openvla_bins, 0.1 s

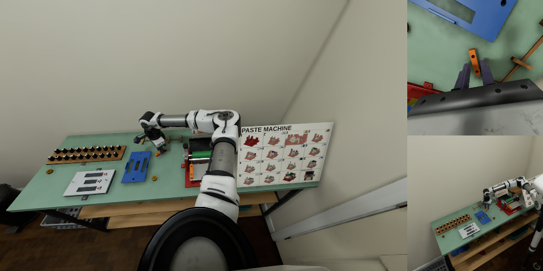R -248 84 778, 0 68 73, -67 -55 50, 25. Base. Camera 657, 0 -68 -73

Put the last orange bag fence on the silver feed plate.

128 130 131 128 128 128 57 128 128 128
